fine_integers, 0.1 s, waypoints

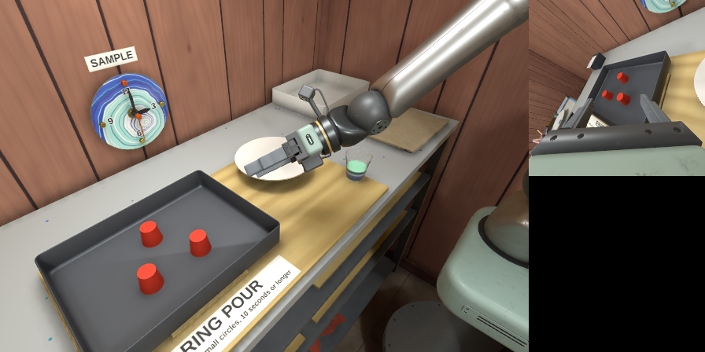R 461 401 163, 53 75 -40, 45 -65 -62, 84. Camera 137 710 490, 56 -57 -61, -72 -69 -2
46115,40071,16299,-20983,-2283,-9117,8421

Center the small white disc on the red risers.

45204,36578,18714,-20138,310,-9668,8421
